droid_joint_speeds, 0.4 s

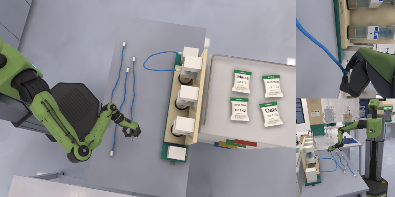R joints -37 71 116 -96 60, 257 -584 87, -47 -64 -61, 77 -63 6, 4, tips 17 32 107, 18 57 109, 7 45 63, -10 44 56. Torso joints 670. Base. Camera 256 -725 1533, 15 17 -97, 74 -68 -1

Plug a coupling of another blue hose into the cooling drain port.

[0.11, -0.04, -0.14, 0.02, -0.43, 1.00, 0.000, 0.000, 0.000, 0.000, 0.000, 0.000, 0.000, 0.000, 0.000, 0.000, 0.000, 0.000, 0.000, 0.000, 0.000, 0.000]
